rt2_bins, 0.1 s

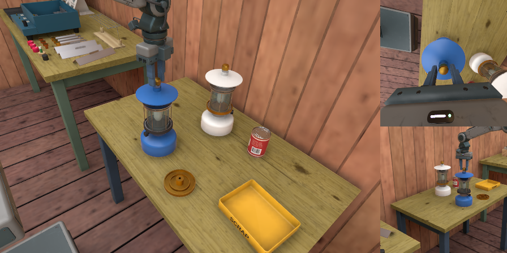R 635 1 280, 0 -1 -100, 96 27 0, 32. Base. Camera 257 -586 661, 52 58 -63, 77 -64 5

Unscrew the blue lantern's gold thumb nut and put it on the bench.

0 128 128 128 129 127 84 180 128 128 128
